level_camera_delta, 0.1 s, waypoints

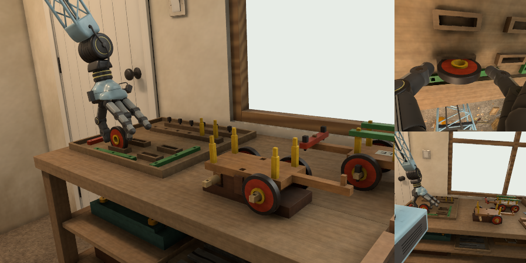R -276 298 1127, 15 98 -14, 73 -20 -65, 98, tips 0 -62 176, 30 124 157, 0 59 178, -30 125 157. Camera 1181, -2 26 97, 100 6 0

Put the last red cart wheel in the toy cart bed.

R500504499499500499498t500502500i500500500m500498500r500501499
